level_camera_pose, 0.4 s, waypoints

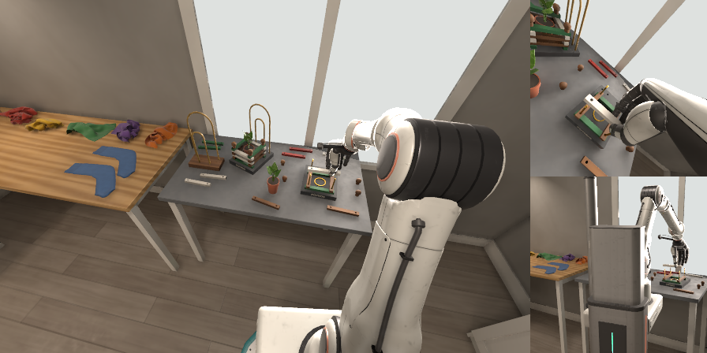R 289 627 671, 2 100 -5, 9 4 100, 13, tips 22 52 176, 31 88 178, 6 83 175, -18 90 173, -39 94 155. Base. Camera 791, 0 70 71, 100 0 0
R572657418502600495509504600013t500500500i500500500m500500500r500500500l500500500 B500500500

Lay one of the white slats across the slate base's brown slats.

R572664417502600495508505600000t501517495i500492497m500492497
